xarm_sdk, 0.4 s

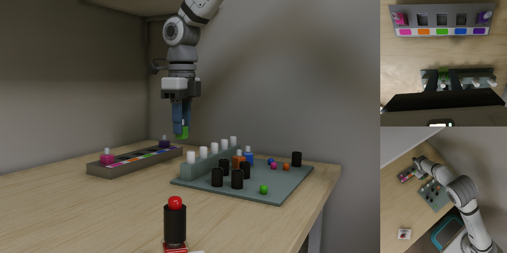R 650 -79 108, -1 0 -100, 4 -100 0, 27. Camera 239 583 225, 50 -85 -14, -86 -51 1
arm.set_servo_cartesian([650.3, -79.2, 108.0, -179.9, 0.5, 2.1])
arm.set_gripper_position(212)

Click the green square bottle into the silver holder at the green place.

arm.set_servo_cartesian([747.2, -80.8, 105.8, -179.9, -0.1, -0.5])
arm.set_gripper_position(3)
